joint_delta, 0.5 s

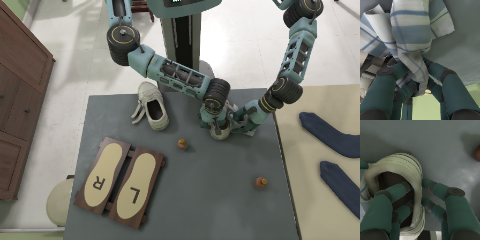R joints 88 10 -102 65 94 -78 150, 541 -27 52, 0 0 -100, -9 -100 0, 2, tips 18 -10 130, 19 8 130, -19 8 130, -19 -6 131. L joints 69 30 -77 69 -80 62 35, 582 65 53, 8 -57 -82, 99 10 2, 0, tips 20 3 132, 19 -11 133, -19 0 128, -19 12 134. Torso joints 619. Base. Camera 818 -168 795, -39 4 -92, 23 97 -6

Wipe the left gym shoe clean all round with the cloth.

R497500499499498504498498t500525486i500464474m500465474r500535473 L508477492468505499680500t499485492i500526486m500514492r500473485 B500500500
